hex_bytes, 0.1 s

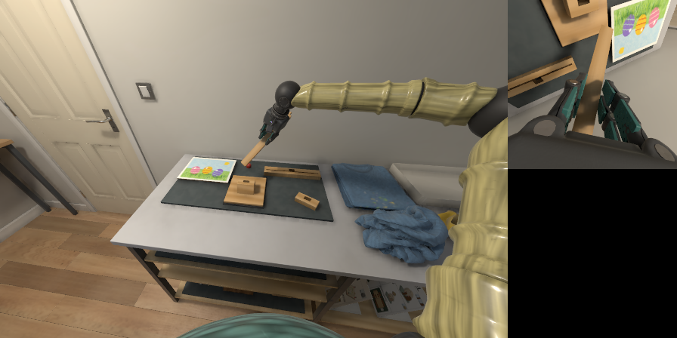R 59 340 695, -23 86 44, -69 -47 55, 29. Base. Camera 1409, 0 60 80, 100 0 0

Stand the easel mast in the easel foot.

88083D7B78227A5722FED800800800
